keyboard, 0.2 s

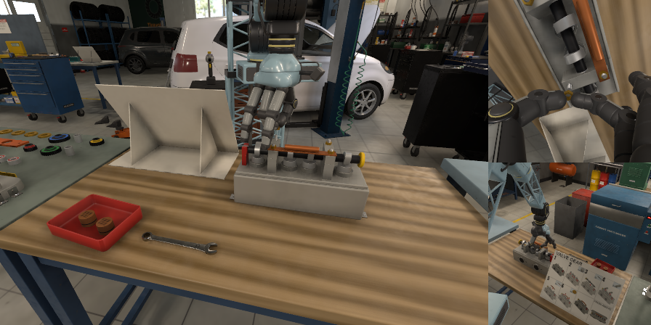R 85 206 587, 1 100 1, -63 1 -78, 5, tips 0 -17 159, 30 94 177, 0 12 161, -30 94 176. Base. Camera 394, 0 47 88, 100 0 0

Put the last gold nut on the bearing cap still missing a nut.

> a1 f7 x5
